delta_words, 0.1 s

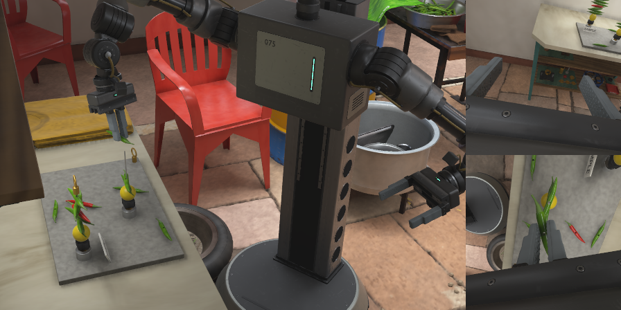R -264 803 1422, 18 97 -18, -71 0 -71, 11. L 389 844 1186, -89 30 -35, -36 5 93, 110. Camera 1040, 1 52 86, 100 -2 0

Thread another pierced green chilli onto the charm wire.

R right 2 near 4 tipaway 0 close 3 L right 0
